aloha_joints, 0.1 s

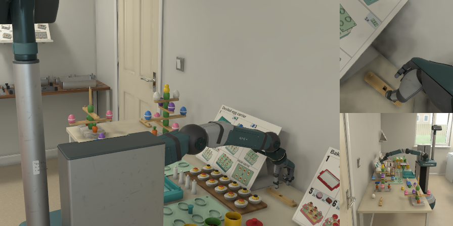R joints 89 70 36 36 3, 97 -798 65, 3 -1 -100, -1 -100 1, 27, tips 15 18 124, 15 76 125, 6 43 75. Torso joints 576. Base. Camera -889 303 745, 83 -48 -27, -49 -87 3
[1.545, 1.228, 0.635, 0.626, 0.048, 0.29, 0.015, 0.018, 0.124, 0.015, 0.076, 0.125, 0.006, 0.043, 0.075, 0.576, 0.000, 0.000, 0.000]

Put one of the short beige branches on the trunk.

[1.544, 1.250, 0.643, 0.595, 0.049, 0.28, 0.015, 0.018, 0.124, 0.015, 0.077, 0.125, 0.006, 0.043, 0.075, 0.576, 0.000, 0.000, 0.000]
